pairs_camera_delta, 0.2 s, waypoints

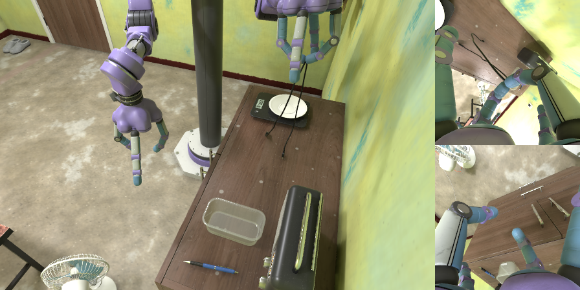R -220 8 852, 4 71 70, 100 -5 0, 44, tips 0 -37 179, 145 0 158, 0 27 179, -145 0 158. L 215 -201 662, 11 86 49, 89 13 -44, 0, tips 0 7 164, 116 0 177, 0 -8 164, -116 0 177. Camera 720, 0 -69 -73

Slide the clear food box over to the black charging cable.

R: position x=+30 y=+15 z=-14 rotation rx=-4.0 ry=+7.9 rz=+2.9 grip=-13 thumb thumb_x=+0 thumb_y=+12 thumb_z=+0 index index_x=+0 index_y=+0 index_z=+0 middle middle_x=+0 middle_y=-3 middle_z=+0 ring ring_x=+0 ring_y=+0 ring_z=+0 | L: position x=+0 y=-27 z=-29 rotation rx=-2.5 ry=+13.2 rz=+4.8 grip=+1 thumb thumb_x=+0 thumb_y=-9 thumb_z=-8 index index_x=+0 index_y=+0 index_z=+0 middle middle_x=+0 middle_y=+14 middle_z=-11 ring ring_x=+0 ring_y=+0 ring_z=+0
